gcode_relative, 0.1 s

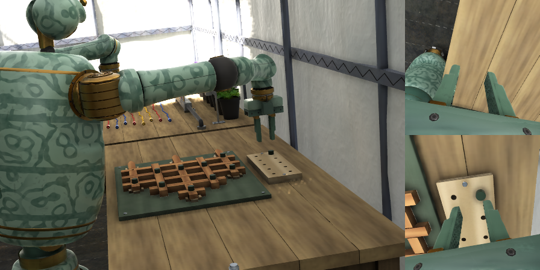R 666 -249 67, 0 1 -100, 86 -52 -1, 31. L 523 303 158, 0 0 -100, 85 -53 0, 37. Base. Camera -740 -1434 515, 68 70 -23, 70 -71 -10

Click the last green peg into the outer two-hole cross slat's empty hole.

T1 G91 G1 X2.6 Y-1.5 Z-2.7 A-0.2 B0.0 C0.0 S31.4
